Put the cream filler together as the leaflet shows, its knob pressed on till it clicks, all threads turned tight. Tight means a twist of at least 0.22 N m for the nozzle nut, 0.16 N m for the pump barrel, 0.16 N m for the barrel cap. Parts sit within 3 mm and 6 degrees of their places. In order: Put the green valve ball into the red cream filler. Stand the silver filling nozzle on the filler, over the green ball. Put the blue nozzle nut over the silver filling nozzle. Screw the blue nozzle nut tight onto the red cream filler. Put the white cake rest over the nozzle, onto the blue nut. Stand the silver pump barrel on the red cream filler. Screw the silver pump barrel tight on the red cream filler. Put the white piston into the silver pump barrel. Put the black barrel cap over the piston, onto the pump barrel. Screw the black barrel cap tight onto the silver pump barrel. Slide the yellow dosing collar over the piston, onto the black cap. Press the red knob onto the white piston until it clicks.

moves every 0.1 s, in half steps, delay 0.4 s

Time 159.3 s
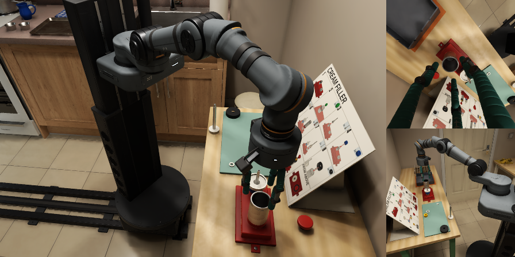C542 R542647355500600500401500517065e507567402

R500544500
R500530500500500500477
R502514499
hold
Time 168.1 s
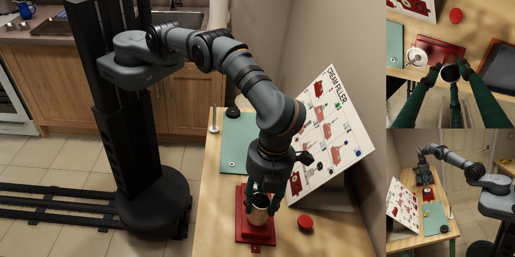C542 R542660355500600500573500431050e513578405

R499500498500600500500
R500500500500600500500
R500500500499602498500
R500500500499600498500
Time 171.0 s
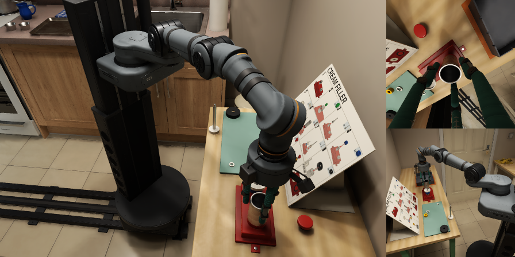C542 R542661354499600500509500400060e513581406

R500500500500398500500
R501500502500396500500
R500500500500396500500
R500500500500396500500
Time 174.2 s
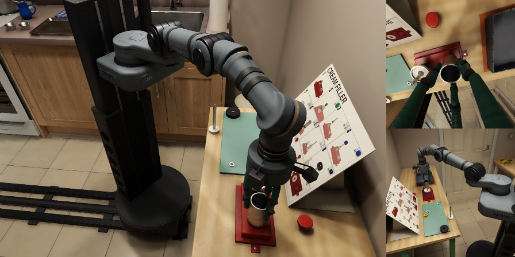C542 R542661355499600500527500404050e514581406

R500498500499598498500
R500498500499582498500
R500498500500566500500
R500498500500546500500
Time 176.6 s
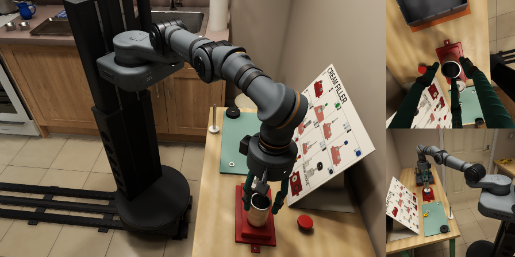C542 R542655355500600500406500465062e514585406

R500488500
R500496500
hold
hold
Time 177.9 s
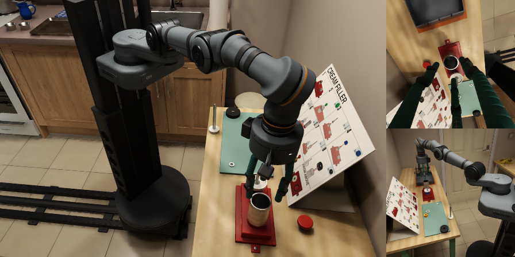C542 R542643355500600500406500465062e513577405

Re502486503
Re502488503
Re503486500
R500500500e503484500
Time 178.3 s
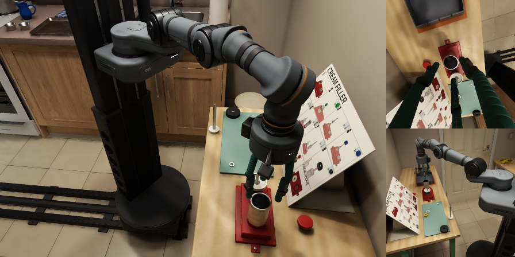C542 R542643355500600500406500465062e514574406

Re501488504
R500500500e501492502
R500498500e500492503
hold
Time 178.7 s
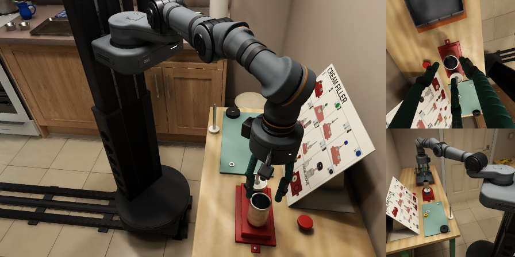C542 R542643355500600500406500465062e514571406

Re500498500
hold
hold
hold
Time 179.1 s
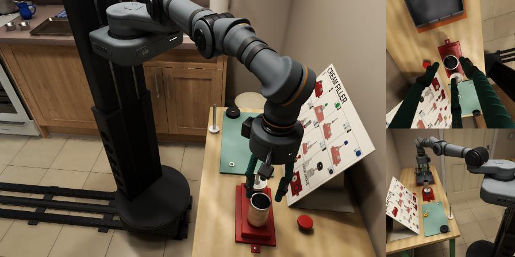C542 R542643355500600500406500465062e514569407

hold
R500496500500498500463
R500494503500496500500
R497488512500490503500
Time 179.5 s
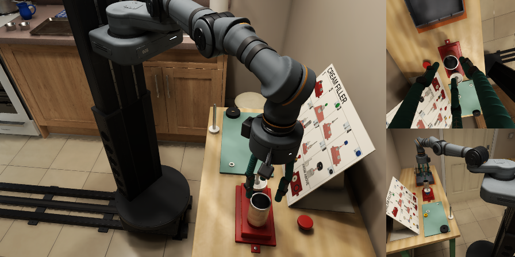C542 R542643355500600500406500465062e514568407

R495482524498480504500
R494480536496464508500
R488482545494448512500
R486486549494432516500
R485492548495424521500
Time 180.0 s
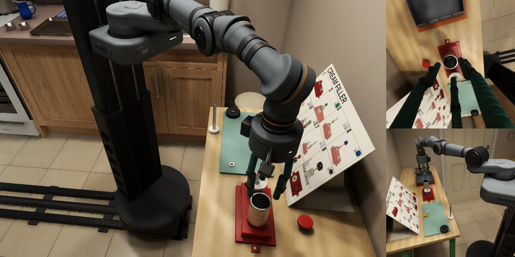C542 R541642355499600500408499461051e515567408

R488494545496418522500
R488496541499416523500
R488496538503416525500
R490496537504418526500
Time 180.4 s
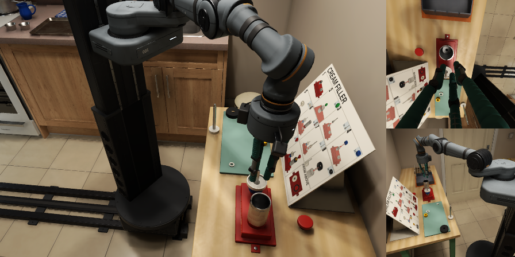C542 R539638364493600495428491431025e517561420

R490498534507418527500
R492498533510418527500e508480541
R492498533512420526500e507484537
R492498533513420525500
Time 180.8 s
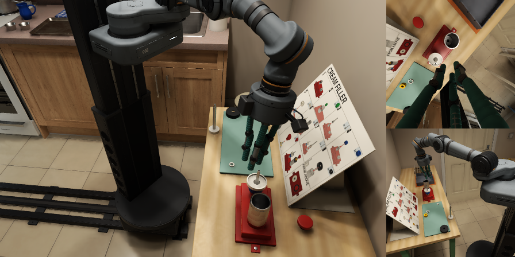C542 R537637373483598486484483403025e520556434

R491498531516420526500
R491500531517422527500
R493500532519422526500
R493500532522422524500
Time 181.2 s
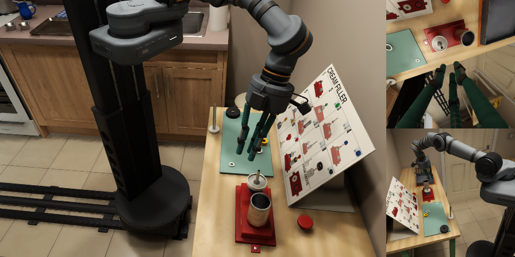C542 R535636381476595479546492412025e521551443

R492498533522422524500
R490498534522422524500
R491500536524422522500e493478525
R491500536524422522500
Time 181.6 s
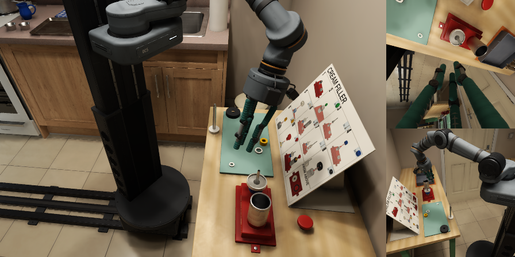C542 R533636388472592474588514454025e521545450

R492500537524422522500
R492500540524422522500
R490502544524422522500
R489502550521424522500
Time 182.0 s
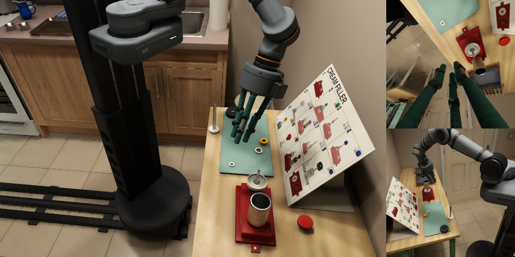C542 R531636395472592473593533514025e520539455

R486502562518428519500
R483502576517436517500
R478504590513450511500
R478506600511462502500
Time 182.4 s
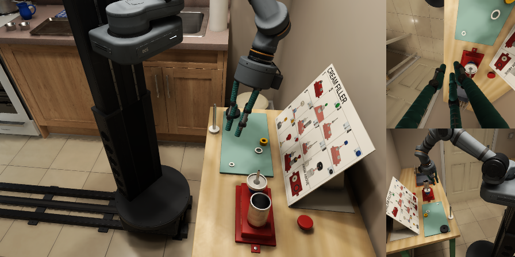C542 R529636404473592472562539568025e519533460

R477508605517474493500
R479510604522482486500e455464540
R481516600528484485500
R483520596532484482500
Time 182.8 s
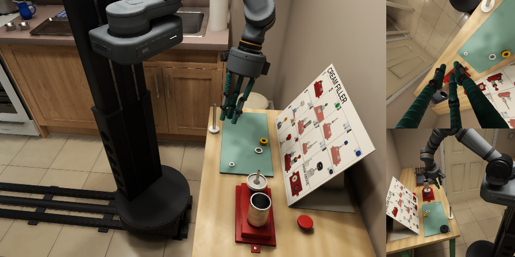C542 R526637420476593471518534592025e515526471

R486526584530486483500
R486532569526488488500
R490532547517492493500
R495528528509494496500
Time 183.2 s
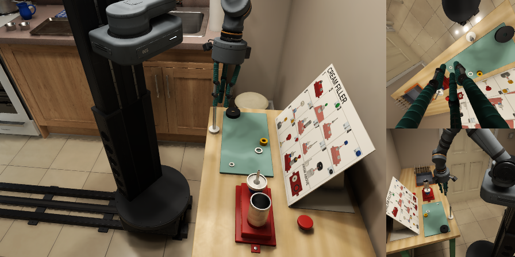C542 R521639442489598481503519598025e506519480

R498520514506496498500
R499512506
hold
hold
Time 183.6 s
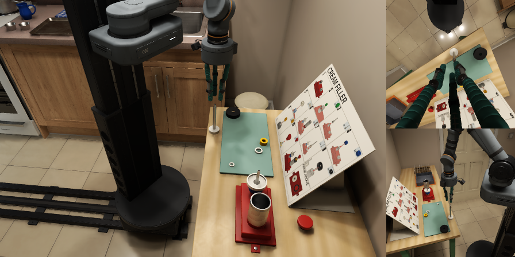C542 R518645458499600497494502600025e505517477

hold
hold
hold
hold
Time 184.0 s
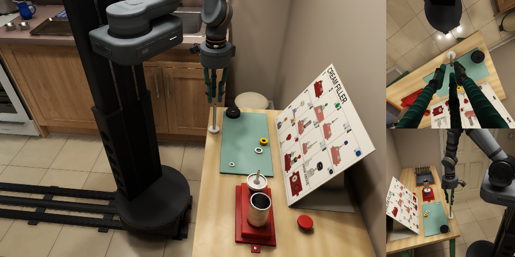C542 R518648460500600500492500600025e505519475

R501510502
R502522503
R502538503e512534486
R501550502e516540481
R498552501
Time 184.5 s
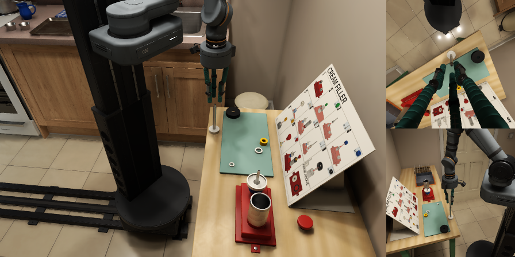C542 R518648460500600500493500600025e505519475

R500546500
R500532500
R500520500
R500510500
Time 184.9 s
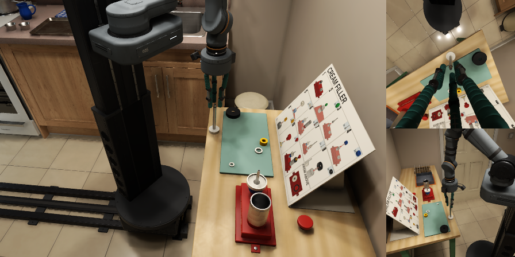C542 R518656460500600500493500600025e508525472

hold
hold
R500500500500500500482
hold
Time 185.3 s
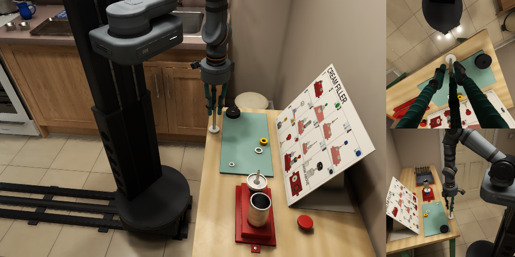C542 R518663460500600500493500600025e511531468

hold
hold
hold
hold
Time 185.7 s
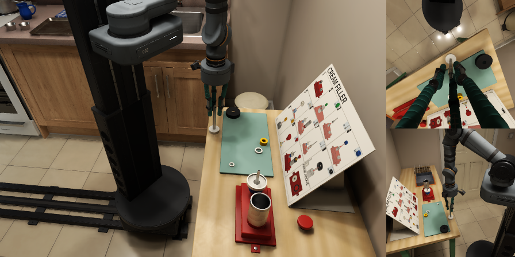C542 R518664460500600500493500600025e511532468

R500498500
R500492500
R500482500e479488522
R500470500
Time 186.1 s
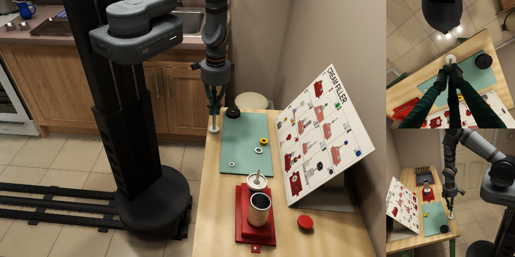C542 R518664460500600500493500600011e511532468

R498460501
R500466500
R502478499
hold
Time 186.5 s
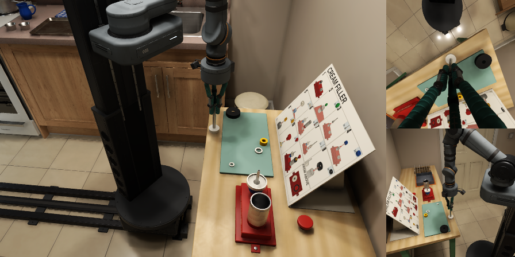C542 R518662460500600500493500600010e509531470

hold
hold
hold
R500496500
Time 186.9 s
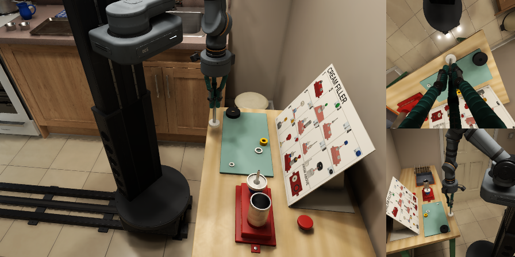C542 R518655460500600500493500600010e507525474

R500492497500502500500
R502486489502504499500
R506480478504506495500
R509476461507512490500
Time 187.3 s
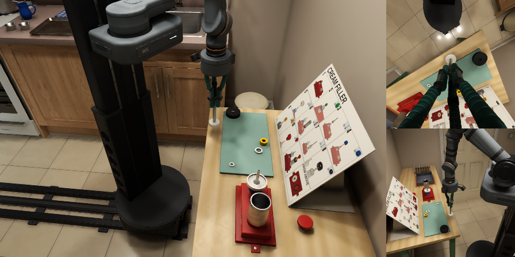C542 R518655460500600500493500600010e507525474

R513472449510518483500
R517470441513520473500
R519470437513522466500
R519472434511524460500
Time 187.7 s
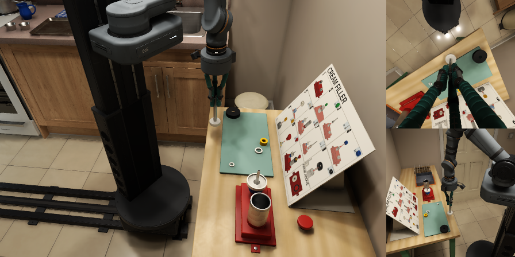C542 R519652458501600501495499600010e505523473

R520472432510528459500e442516460
R520470429509532461500e458510449
R522468420508534467500
R523466412511538477500
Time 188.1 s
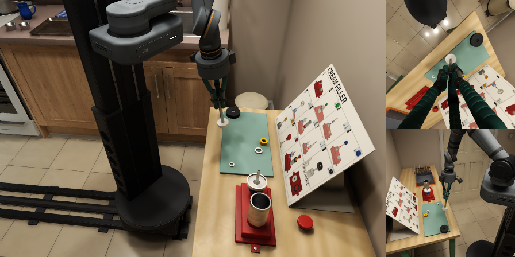C542 R522646446520598509509489599010e495523466

R521464406514542485500
R523464405516544491500
R523464402516546496500
R523464402516546496500
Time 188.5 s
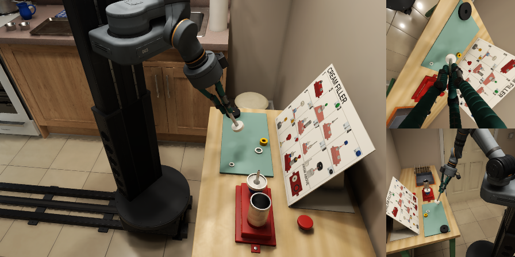C542 R527640430548588508527477594010e486526456

R523464402516546496500
R521466403517544500500
R520468404518544504500
R518474408515540514500
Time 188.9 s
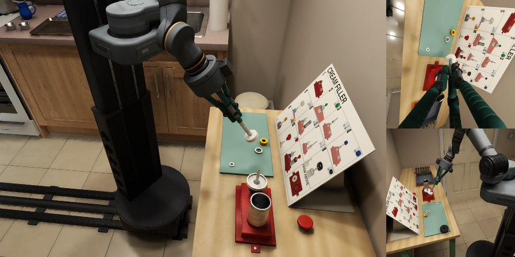C542 R532632409555584501553464577010e487526448

R518480416515536524500
R517484424515532534500
R514488431514528537500
R514494433512526538500
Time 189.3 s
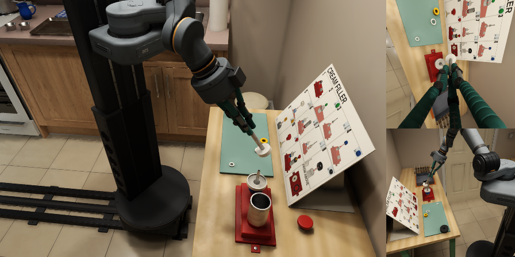C542 R536625388553585494575456550010e491526438

R512500435510524537500
R510508439506520533500
R510514446506518525500
R509520461503514515500
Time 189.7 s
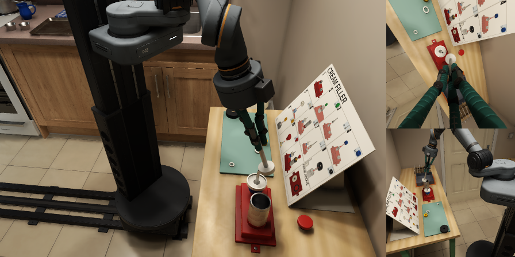C542 R539621371530595495593472526010e501527426

R505520476500508507500
R506514491
R504506499500502500500
R503502500
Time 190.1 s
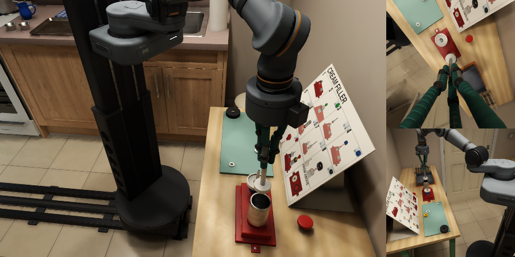C542 R541623358504600500600496509010e510540410

hold
hold
hold
hold
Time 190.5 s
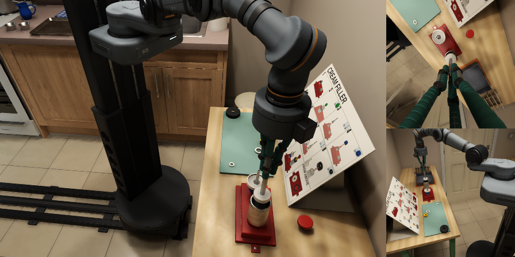C542 R542626355500600500600500504010e512547405

hold
hold
hold
hold
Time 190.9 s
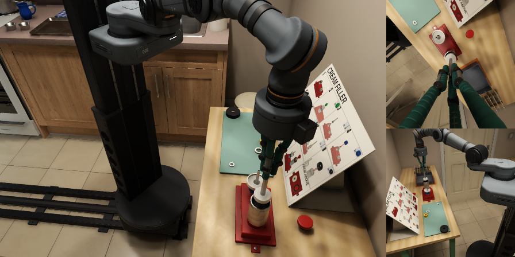C542 R542626355500600500600500504010e512547405

R500510500
R497520500
R497522500
R500522500
R500528500
R500538500
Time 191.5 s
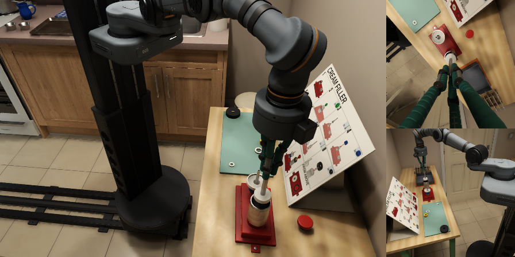C542 R542627355500600500600500504010e512547405

R500548500
R500554500e506534501
R500554500
R500550500
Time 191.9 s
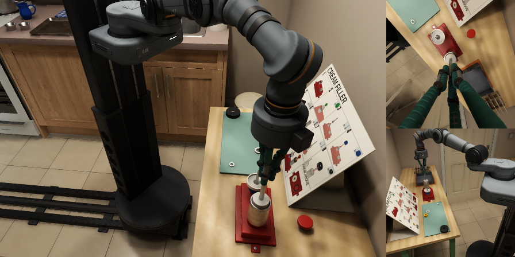C542 R542633355500600500600500504010e512550405

R500540500
R500528500
R500522500
R502516499
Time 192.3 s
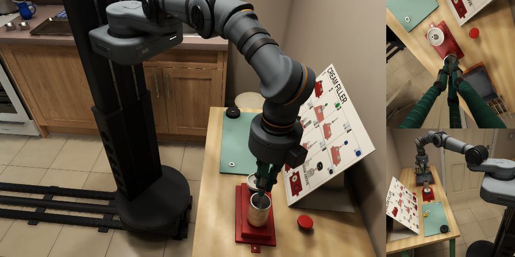C542 R541644355500600501600500504010e513557405

R500510500
hold
hold
hold
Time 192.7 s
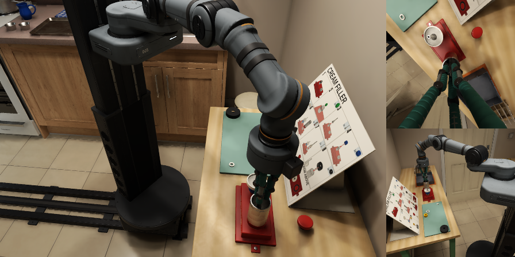C542 R541651355500600500600500504010e514561404

R500504500500500500513
hold
hold
hold
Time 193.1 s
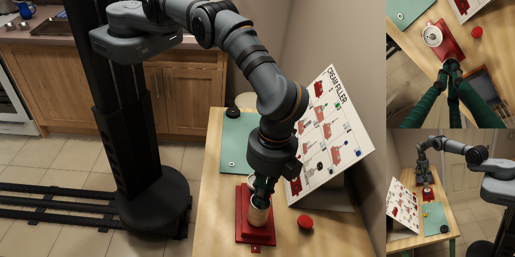C542 R542652355500600500600500504010e514561404

hold
hold
hold
hold
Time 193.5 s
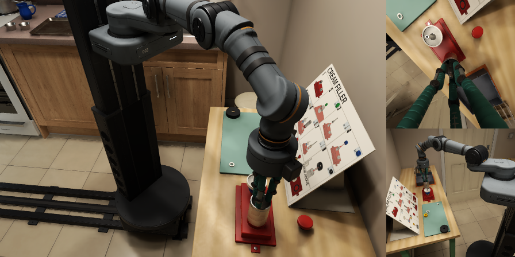C542 R542652355500600500600500504024e514562404

R500496500
R500490500
R500480500
R500468503
R500452503
R502440506500498500500
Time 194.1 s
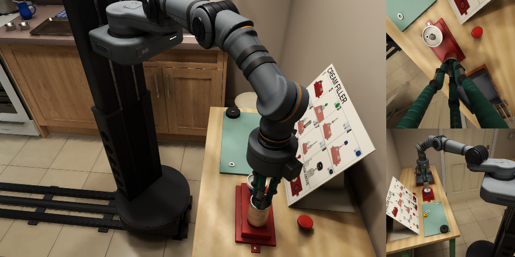C542 R542652355500600500600500504024e514561404

R507438520498498497500
R513446535495496494540
R520462559492496489540
R525482578491496484540e501444593
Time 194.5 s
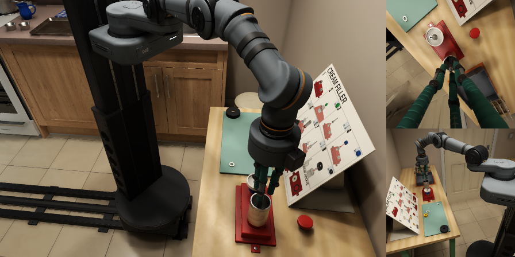C542 R542644355501600500600499504024e513556405

R523500594490494483540
R520512599490494483540
R513522604494496485500
R509528605497494490500
